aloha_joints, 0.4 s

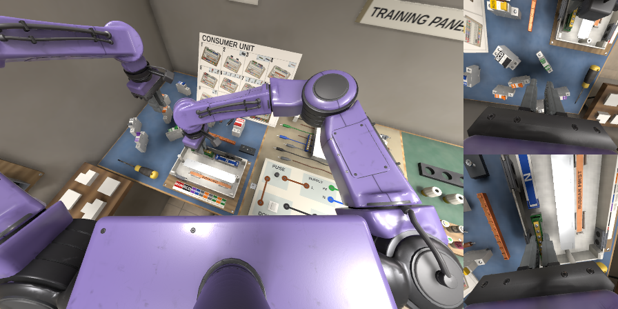R joints 100 -4 71 85 -53 -85 42, 405 120 66, 0 0 -100, -93 36 0, 12. L joints 145 31 24 98 -23 -74 117, 520 262 186, 0 0 -100, -93 36 0, 19. Torso joints 770. Base. Head 0 64. Camera 112 0 615, 44 0 -90, -1 -100 0
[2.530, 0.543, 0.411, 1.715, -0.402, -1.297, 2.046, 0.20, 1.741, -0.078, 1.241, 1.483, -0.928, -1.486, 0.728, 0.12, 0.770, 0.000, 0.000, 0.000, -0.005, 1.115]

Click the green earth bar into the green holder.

[2.530, 0.543, 0.411, 1.715, -0.402, -1.297, 2.046, 0.20, 1.723, -0.086, 1.224, 1.473, -0.948, -1.464, 0.719, 0.00, 0.770, 0.000, 0.000, 0.000, -0.005, 1.114]
